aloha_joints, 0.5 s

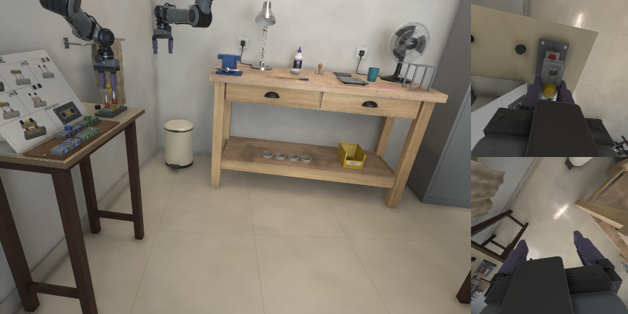R joints 12 1 4 84 1 -96 -5, 503 -283 1008, 0 0 -100, 0 -100 0, 94. L joints -10 30 -33 101 -54 -66 38, 237 185 898, 0 0 -100, -80 -60 0, 36. Torso joints 693. Base. Camera -1058 768 1210, 60 -68 -42, -73 -68 7
[-0.171, 0.527, -0.574, 1.766, -0.940, -1.155, 0.663, 0.38, 0.213, 0.017, 0.074, 1.459, 0.012, -1.673, -0.088, 1.00, 0.693, 0.000, 0.000, 0.000]

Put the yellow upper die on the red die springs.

[-0.137, 0.542, -0.652, 1.697, -0.814, -1.116, 0.605, 0.27, 0.213, 0.016, 0.074, 1.458, 0.013, -1.672, -0.088, 1.00, 0.693, 0.000, 0.000, 0.000]
